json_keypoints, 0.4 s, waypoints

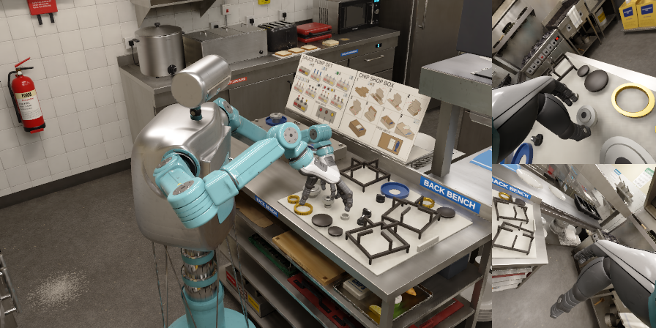R 491 -283 319, 0 0 -100, 100 0 0, 96, tips 15 -12 123, 21 106 124, 4 106 125. L 482 175 74, -1 0 -100, -56 83 1, 58, tips 15 -10 125, 21 -83 125, 4 -83 125. Base. Camera 546 -1344 1006, -21 86 -47, 98 21 -5
{"right": {"points": [491.5, -282.6, 439.0, 433.5, -282.6, 319.0, 549.5, -282.6, 319.0], "thumb": [15.0, -12.0, 123.1], "index": [21.2, 105.6, 124.3], "middle": [4.0, 106.3, 125.3]}, "left": {"points": [482.5, 174.9, 193.7, 459.6, 207.3, 73.9, 503.7, 142.9, 73.4], "thumb": [14.9, -10.2, 124.6], "index": [21.2, -83.2, 125.5], "middle": [4.1, -83.2, 125.4]}, "base": [0.0, 0.0, 0.000]}

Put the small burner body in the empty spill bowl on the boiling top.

{"right": {"points": [491.5, -282.6, 439.0, 433.5, -282.6, 319.0, 549.5, -282.6, 318.9]}, "left": {"points": [478.9, 174.2, 170.1, 459.6, 202.7, 49.9, 499.0, 145.0, 50.2], "thumb": [14.9, -15.8, 124.6], "index": [21.2, -77.7, 125.5], "middle": [4.1, -77.2, 125.4]}, "base": [-0.2, 0.0, 0.000]}
